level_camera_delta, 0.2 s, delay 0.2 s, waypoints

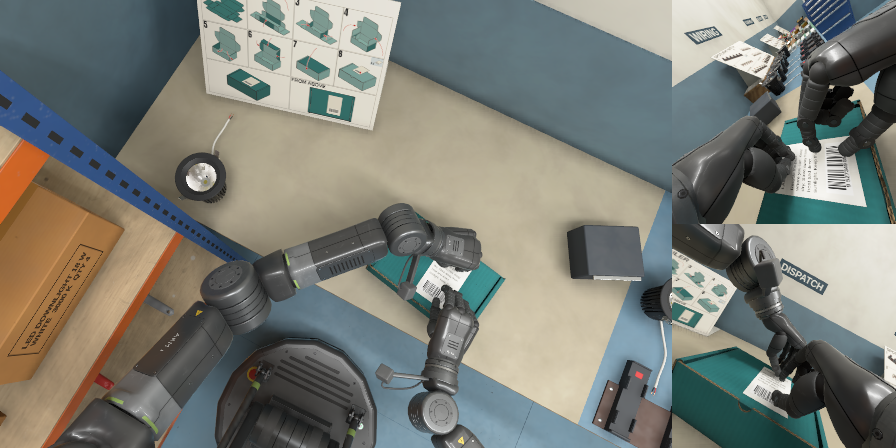R 218 893 57, 9 75 66, 39 -63 67, 9, tips 15 29 124, 15 63 125, 6 44 74, -10 40 65, -21 40 59. L 261 912 125, 22 98 -3, -96 22 15, 0, tips 14 -43 119, 23 -50 126, 3 -46 123, -12 -51 121, -28 -53 109. Base. Camera 1762, 1 97 22, 100 -1 0

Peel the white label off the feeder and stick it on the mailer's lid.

R479510455512484481503t500499500i499503500m500500500r500500501l500500500 L498506501500500502500t499502501i500501500m499493504r500499500l500500500 B500500500
